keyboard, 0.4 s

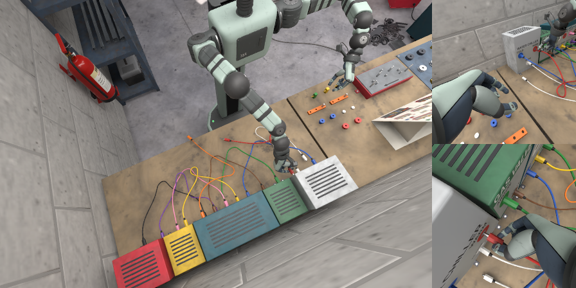R 268 950 218, 76 64 -15, -65 70 -31, 5, tips 13 27 104, 15 51 106, 5 38 52, -9 36 47. L 483 841 584, -55 81 -20, -33 1 94, 12, tips 12 -22 104, 13 -57 105, 6 -36 62, -8 -34 55. Base. Camera 1092, -7 93 35, 100 8 0

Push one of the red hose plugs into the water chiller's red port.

R> a3 f1 w10 k3 e3 l1 z4 thumb 0 -4 0 index -1 4 0 L> s1
